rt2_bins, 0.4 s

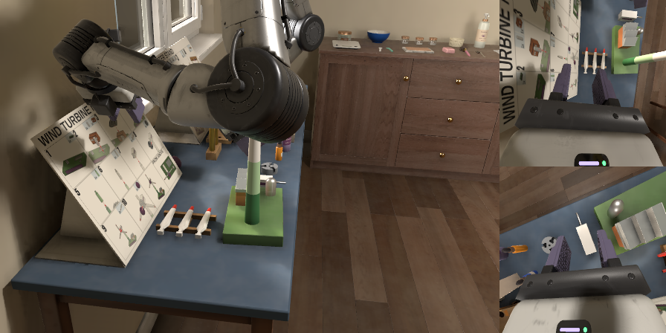R 22 -97 117, -64 14 -76, 20 98 2, 46. L 239 192 294, -6 -64 -77, -100 9 0, 38. Base. Camera -99 995 581, 11 -90 -43, -99 -13 3

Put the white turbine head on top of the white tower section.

0 110 130 102 125 126 167 130 128 128 128 128 128 128 152 128 128 128
